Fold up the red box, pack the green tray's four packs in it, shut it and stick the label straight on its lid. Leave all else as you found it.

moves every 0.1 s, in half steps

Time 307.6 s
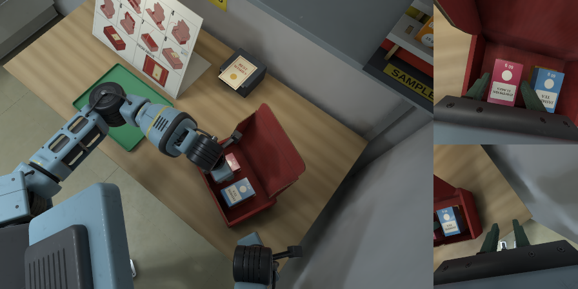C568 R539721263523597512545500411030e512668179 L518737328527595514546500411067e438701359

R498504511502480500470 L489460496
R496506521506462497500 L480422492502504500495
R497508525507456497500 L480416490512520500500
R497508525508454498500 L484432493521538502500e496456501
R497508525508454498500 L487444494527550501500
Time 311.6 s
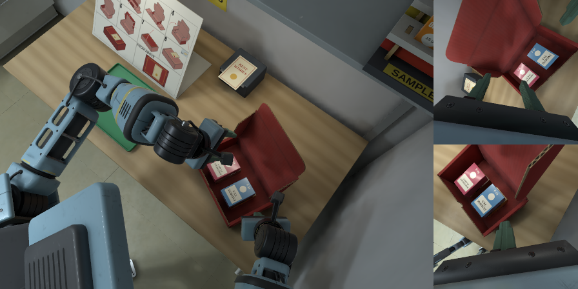C568 R537725288495591542600503505000e510671193 L517694329552581528447556436062e434680360

R492514500508448498500 L554448528523520492500
R490516502507448497500 L564446535522516490500
R491518504507450497500 L573444539522516490500
R488528510506464497500 L581442541520516490500
R487538517504480499500 L586442545520516490500
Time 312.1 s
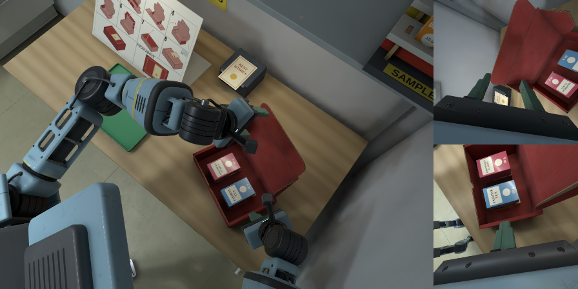C568 R534731290479588542589500545000e512681196 L537679339563570534444571458062e440675354

R492540512 L588442544522516488500e529476468
R499536504 L581446541520514488500
R502520500 L550464527513508493500
L518490509
L505500503
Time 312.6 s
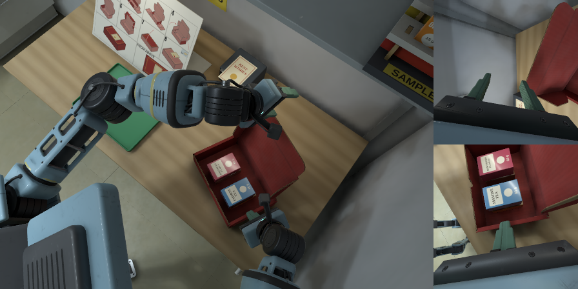C568 R533734291478587543589499546000e513684197 L550669346570562537445579472062e446671347

R502520500496500499500 L502502502500500498500
hold
L506506501
L518522509
L529540513
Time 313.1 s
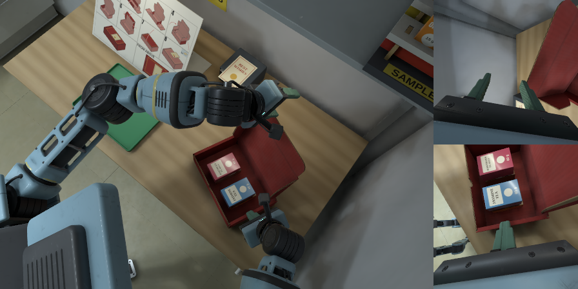C568 R533734291478588543588499547000e512684197 L552672347570561537446579472062e447672347

L516536507
L495518497503500495500
L478506490506500489500
L468504484507500484500
L457510478509500482500
